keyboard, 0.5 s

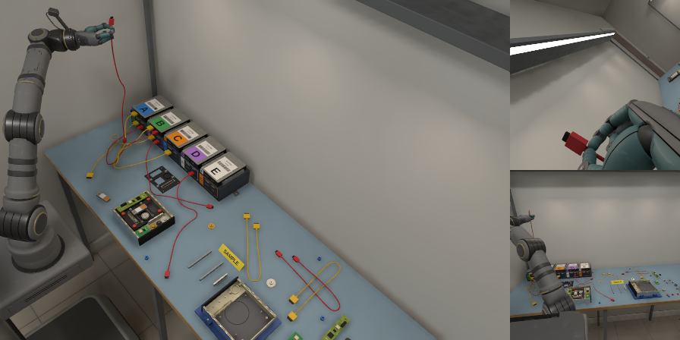R -378 629 1184, 70 -15 70, 70 0 -71, 0, tips 15 30 91, 16 42 92, 6 37 55. Base. Camera 1203, 7 72 70, 99 -10 0

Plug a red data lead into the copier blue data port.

> d3 w4 q1
